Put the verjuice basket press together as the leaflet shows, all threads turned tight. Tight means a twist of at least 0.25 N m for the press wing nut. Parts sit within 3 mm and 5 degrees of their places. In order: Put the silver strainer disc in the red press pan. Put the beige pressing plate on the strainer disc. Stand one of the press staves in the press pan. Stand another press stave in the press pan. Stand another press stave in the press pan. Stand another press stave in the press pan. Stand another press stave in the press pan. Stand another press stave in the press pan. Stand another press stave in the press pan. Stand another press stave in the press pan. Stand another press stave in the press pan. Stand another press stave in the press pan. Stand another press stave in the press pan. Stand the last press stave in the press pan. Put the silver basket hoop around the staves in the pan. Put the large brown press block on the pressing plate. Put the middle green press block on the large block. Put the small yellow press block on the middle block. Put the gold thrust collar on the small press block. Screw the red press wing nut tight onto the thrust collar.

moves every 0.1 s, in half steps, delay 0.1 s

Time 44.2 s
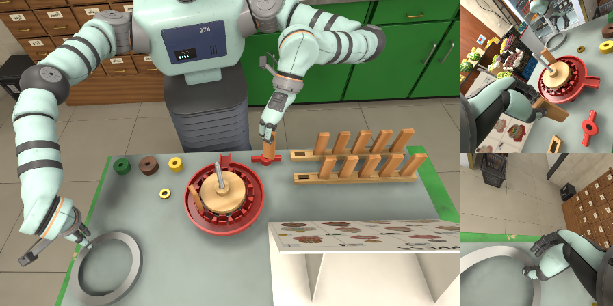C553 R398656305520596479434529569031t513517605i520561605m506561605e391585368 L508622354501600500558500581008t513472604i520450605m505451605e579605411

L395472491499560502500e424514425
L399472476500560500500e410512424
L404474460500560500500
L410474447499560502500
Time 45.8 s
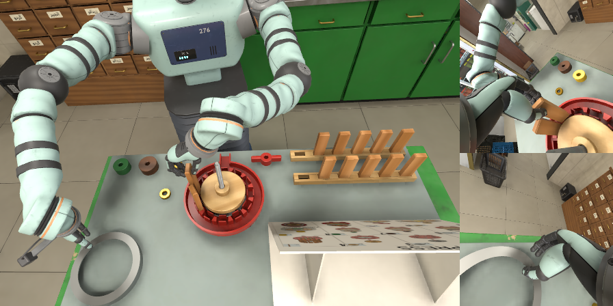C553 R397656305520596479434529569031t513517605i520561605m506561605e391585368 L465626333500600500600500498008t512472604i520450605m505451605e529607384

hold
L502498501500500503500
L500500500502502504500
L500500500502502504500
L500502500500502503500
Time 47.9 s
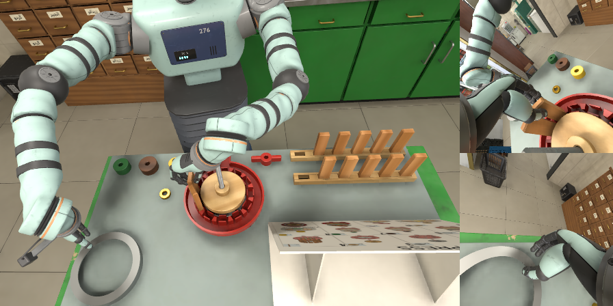C553 R397656305520596479434529569031t513517605i520561605m506561605e391585368 L465634332497600501600503496011t512473605i520449605m506450606e529612385

L504460508t500505500i500494500m500493500
L520444523500492500500t500505500i500494500m500493500
L542438541500480500500t501504500
L570460560498460499500
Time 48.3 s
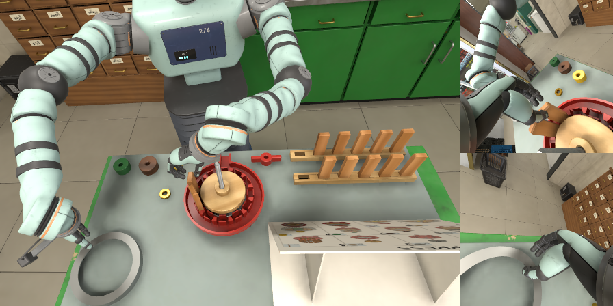C553 R397656305520596479434529569031t513517605i520561605m506561605e391585368 L466626334497600501600503498020t512477605i520444605m506444606e532609385

L593488573501444498500e630528549
L607504572503440500500t500501500
L614508559503438500500m500500499
L617510549501436498500
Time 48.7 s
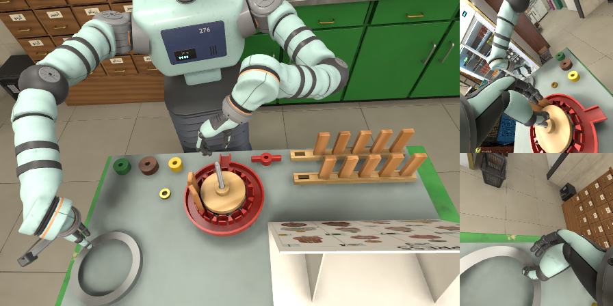C553 R397656305520596479434529569031t513517605i520561605m506561605e391585368 L485622347497600499594503535024t513479605i520442605m506442606e558612395

L619510543501436498500e600494589
L623510538503436500500e588490595
L624510534503436500500e577480599
L622510533502436497500e566470600
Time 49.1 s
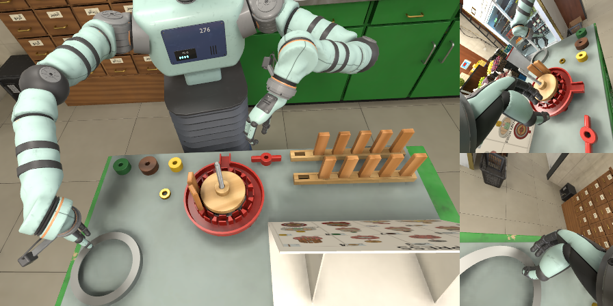C553 R397656305520596479434529569031t513517605i520561605m506561605e391585368 L514625358498600499562502578025t513479605i520442605m506442605e585610420

L622510533502436497500e555464602
L623512531501438498500e542462602
L617520529501440498500
L593544525501456498500
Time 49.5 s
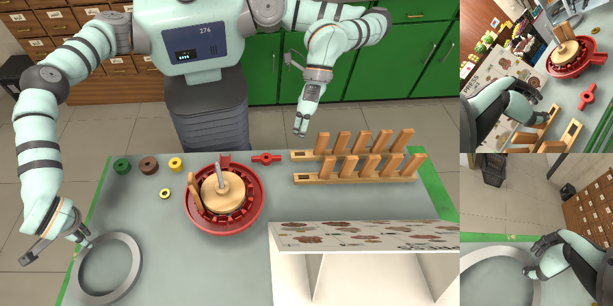C553 R398656305520596479434529569031t513517605i520561605m506561605e391585368 L541628364499600499519501598025t513479605i520442605m506442605e595601444

L565566518501474498500t500496500i500503500m500502500
L534562509501488498500t500494500i500505500m500504500
L509542505i500505500m500504500
L499520502t500495500i500505500m500504500
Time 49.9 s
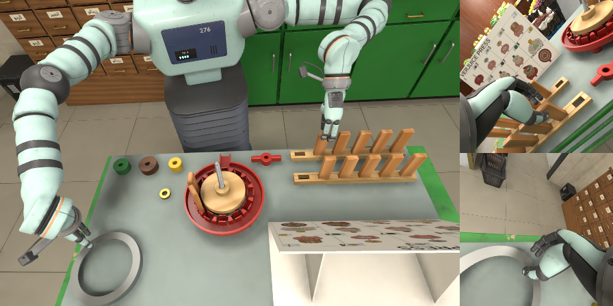C553 R398656306520596479434529569031t513517605i520561605m506561605e391586368 L552640367499600500502500600020t513477605i520444605m506443605e597601451

Lt500495500i500505500m500504500
Lt500495500i500505500m500504500
L499496504t500495500i500506500m500504500
Lt500500499i500501499m500505500
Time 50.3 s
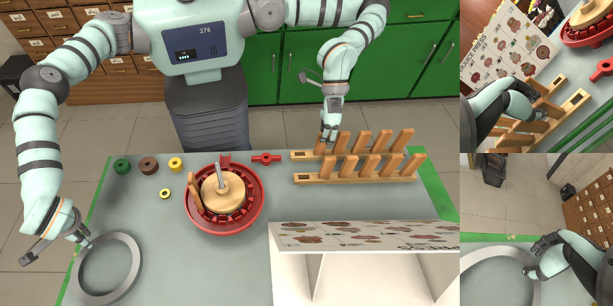C553 R398656305520596479434529569031t513517605i520561605m506561605e391586368 L552643367499600500502500600010t513472605i520450606m506448605e597603451

L499494502t500495498i499503499m500501499
L499480502t501491497i499503498m500501499
L497460500i499503499
L488434493500502500500t501492498
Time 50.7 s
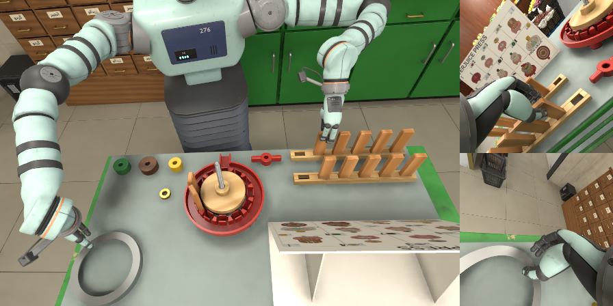C553 R398656305520596479434529569031t513517605i520561605m506561605e391586368 L552641367499600500502500600009t512471605i520451605m506449605e597602451

L474418482500506500500i499504499m499502499
L448424459500512500500
L424442438500516500500
L410460427500520500500
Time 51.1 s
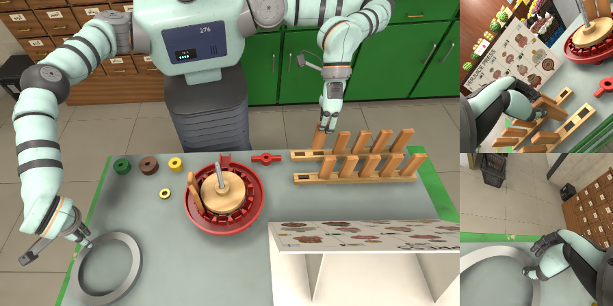C553 R398655306520596479434529569031t513517605i520561605m506561605e391586368 L546626362499600500507500600009t513470604i520450606m505449605e595599441

L404474422498520499500
L403484423497520500500e428526387
L401488425497520500500e421524397
L402490428497520500500e414514406
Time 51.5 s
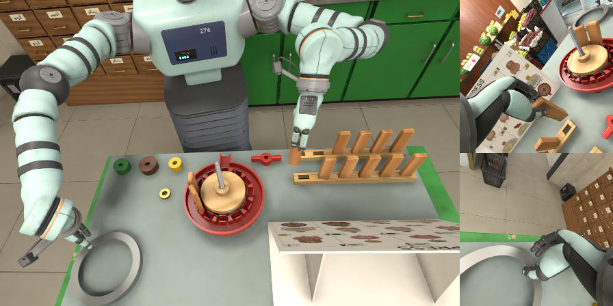C553 R398656305520596479434529569031t513517605i520561605m506561605e391585368 L526621345500600501522499598008t513470604i520450606m505449605e582604415

L401490429499520502500e408510417
L398490429497520500500
L396492435497520500500
L391492447496520502500
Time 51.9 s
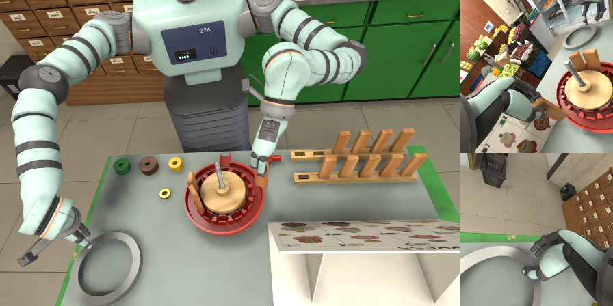C553 R397656305520596479434529569031t513517605i520561605m506561605e391585368 L504619328500600501537499593008t513470604i520450606m505449605e562604396

L389496460496518502500
L397512475499514502500
L414528486499512502500
L451534494
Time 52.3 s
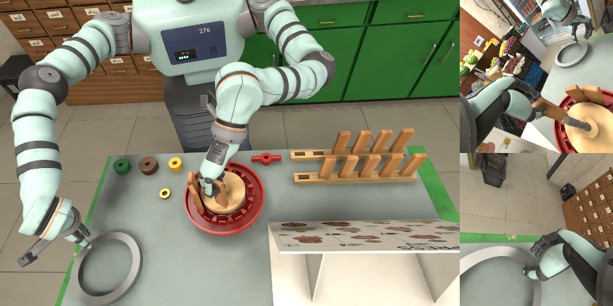C553 R397656305520596479434529569031t513517605i520561605m506561605e391585368 L480619319501600501549499587008t513470604i520450606m505449605e541602386

L486530499
L502518501
hold
hold
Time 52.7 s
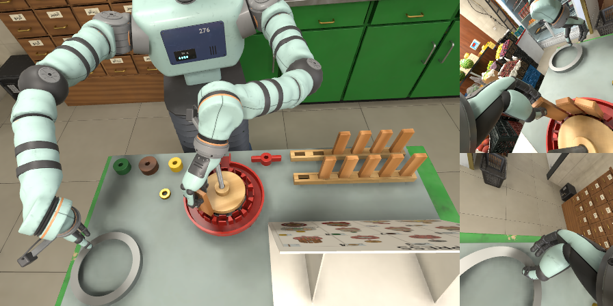C553 R397656305520596479434529569031t513517605i520561605m506561605e391585368 L474625317500600501552499586008t513470604i520450606m505449605e536606385

hold
Lt500494498
hold
hold
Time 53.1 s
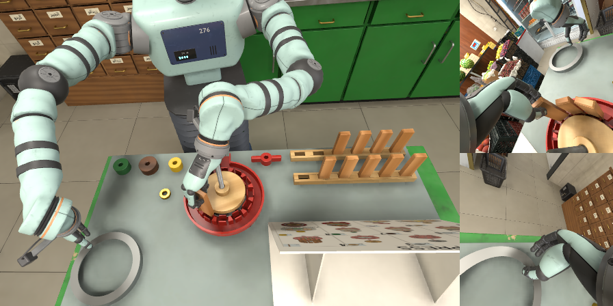C553 R397656305520596479434529569031t513517605i520561605m506561605e391585368 L474626317500600500552500586009t512470604i520450606m505449605e536606385

L502498504499498502500
L502500504498494503500
L503500502499492504500
L503500502499494504500
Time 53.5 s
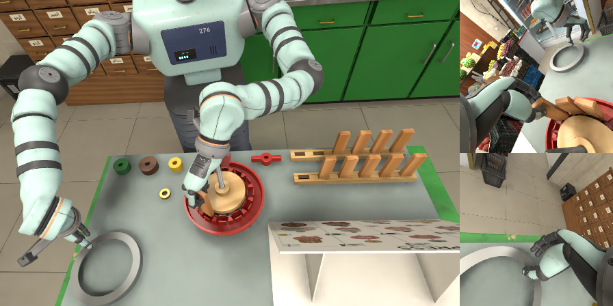C553 R397656305520596479434529569031t513517605i520561605m506561605e391585368 L474626317499600500550501587009t512471604i520450606m505449605e537607385

L503508502
L503516502
L500518503
L500518503
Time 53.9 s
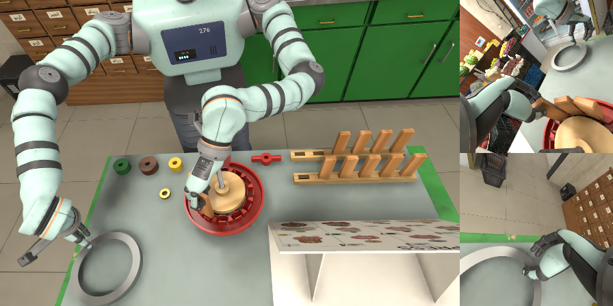C553 R397656305520596479434529569031t513517605i520561605m506561605e391585368 L474629317497600499547502588009t512471604i520450606m505449605e538609386

L502520504
L502520504
hold
L500500503
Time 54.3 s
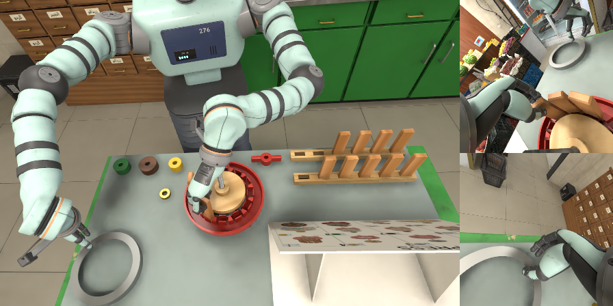C553 R397656305520596479434529569031t513517605i520561605m506561605e391585368 L474634317497600499547502588009t512471604i520450606m505449605e538612386

hold
hold
Lt501495499
L502494504t500498500i500501500m500501500
Lt500501500i500499500m500499500
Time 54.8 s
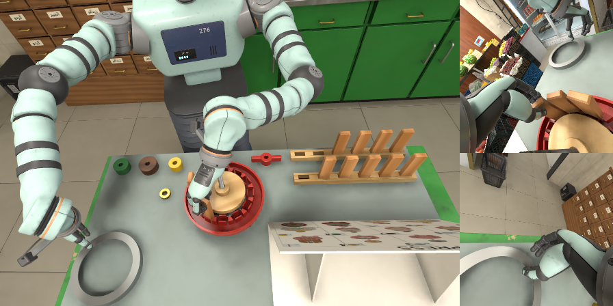C553 R397656305520596479434529569031t513517605i520561605m506561605e391585368 L474634317497600499547502588009t512471605i520450606m505449605e538612387

L502492501t500501500i500498500m500498500
L502478501t500502500i500498500m500498500
L506460505500498500500t500502500i500497500m500497500
L532444508500494500500t500506500i500494500m500494500
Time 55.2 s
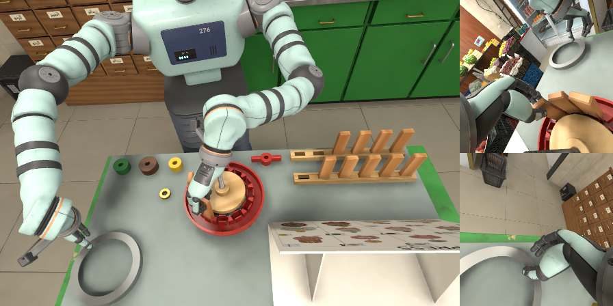C553 R397656305520596479434529569031t513517605i520561605m506561605e391585368 L474632317497600499547502588012t512472605i520449606m505447605e538611386

L565440511500492500500t501506500i500494500
L597462516500486500500m500497500
L619492520501482498500
L628506525501480498500
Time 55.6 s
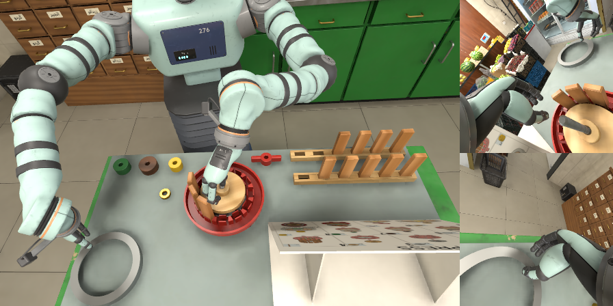C553 R397656305520596479434529569031t513517605i520561605m506561605e391585368 L487622319497600499541502591023t512478605i520443606m505442605e548606389

L626510531501478498500t500501500
L623512538501478498500
L621512547501478498500
L616512556502478497500e575510570
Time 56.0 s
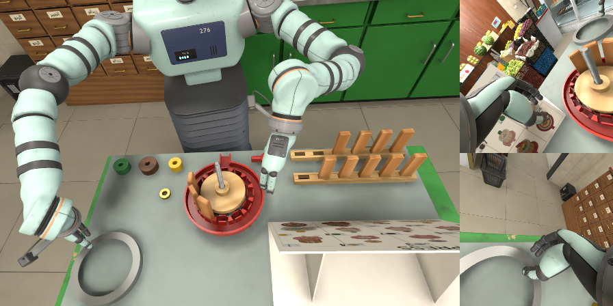C553 R397656305520596479434529569031t513517605i520561605m506561605e391585368 L514624325498600498526502596025t512479605i520442606m505442605e567608400

L613512564502478497500
L609516568503480500500
L603522569503480500500
L579546558501484498500
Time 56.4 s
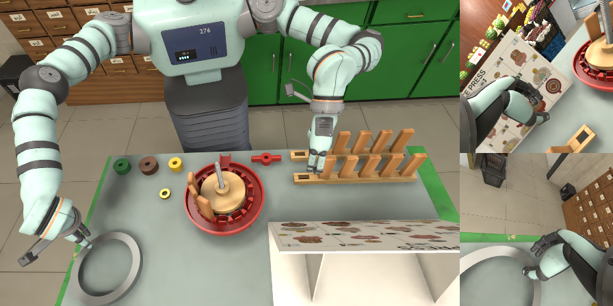C553 R398656305520596479434529569031t513517605i520561605m506561605e391585368 L542628340499600499509501600025t512479605i520442606m505442605e588608424

L553568539501490498500t500496499i500505499m500502500
L528562520t500494499i500507499m500505500
L508544506t500494500i500506500
L499522502i500504500m500505500
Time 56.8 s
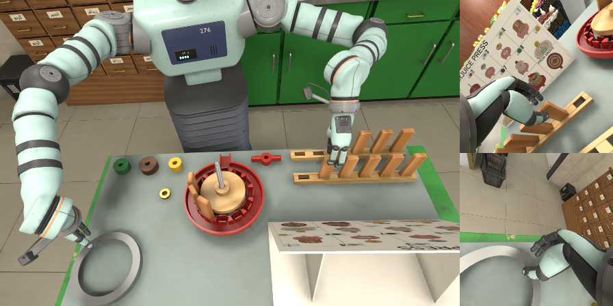C553 R398656306520596479434529569031t513517605i520561605m506561605e391586368 L552640347499600499502501600020t512477604i520446605m505444605e591611433

Lt500497500i500504500m500505500
Lt500496500i500505500m500505500
Lt500495500i500505500m500505500
Lt500501500i500501500m500505500
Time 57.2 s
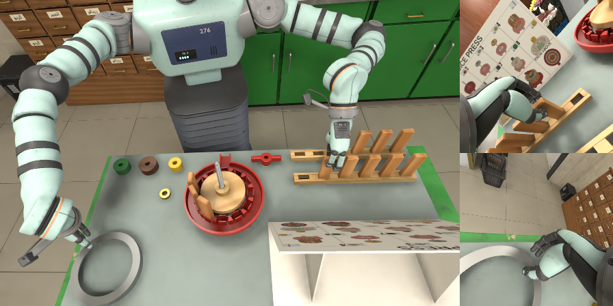C553 R398656305520596479434529569031t513517605i520561605m506561605e391585368 L552643347500600500502500600010t512473605i520451606m505450605e591613433

L499494502t501496499i499502499m500501499
L499480502t501493497i499503498m500501498
L496462502500502500500
L480440502500510500500t501491498i499504499m500503499
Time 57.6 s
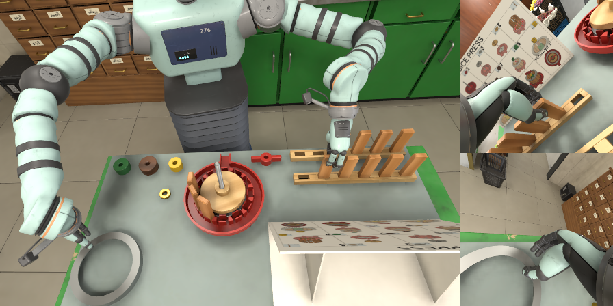C553 R398656305520596479434529569031t513517605i520561605m506561605e391586368 L552641347500600499502501600009t513473605i520452605m505451605e591612433

L462426500500520500500t500493498
L440436498500538500500e481494457
L426456497500552500500
L420470495500558500500
